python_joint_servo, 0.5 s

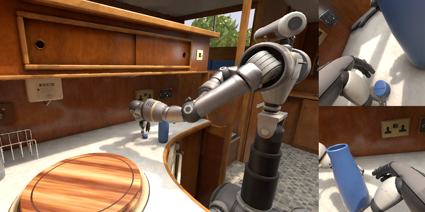R joints 83 -12 -120 87 -164 62 -11, 466 277 1012, 19 72 -67, 97 -26 0, 81, tips 13 -10 103, 18 89 104, 3 90 105, -11 90 102, -24 88 86. L joints 39 32 -8 50 66 -82 -80, 579 371 922, 0 0 -100, -47 88 0, 53, tips 13 -7 105, 20 -72 105, 6 -72 106, -9 -34 55, -18 -33 50. Torso joints 350. Camera -211 991 1345, 71 -66 -25, -67 -74 4
right.servo_j([1.443, -0.212, -2.096, 1.519, -2.854, 1.088, -0.189])
right.gripper.move(0.081)
right.move_thumb(0.013, -0.010, 0.103)
right.move_index(0.018, 0.089, 0.104)
right.move_middle(0.003, 0.090, 0.105)
right.move_ring(-0.011, 0.090, 0.102)
right.move_little(-0.024, 0.088, 0.086)
left.servo_j([0.675, 0.562, -0.136, 0.872, 1.157, -1.432, -1.390])
left.gripper.move(0.053)
left.move_thumb(0.013, -0.007, 0.105)
left.move_index(0.020, -0.072, 0.105)
left.move_middle(0.006, -0.072, 0.106)
left.move_ring(-0.009, -0.034, 0.055)
left.move_little(-0.018, -0.033, 0.050)
torso.move(0.350)

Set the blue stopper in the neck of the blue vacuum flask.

right.servo_j([1.337, -0.305, -2.051, 1.295, -2.862, 1.019, -0.287])
left.servo_j([0.688, 0.540, -0.141, 0.778, 1.151, -1.383, -1.453])
left.move_ring(-0.009, -0.033, 0.055)
torso.move(0.351)
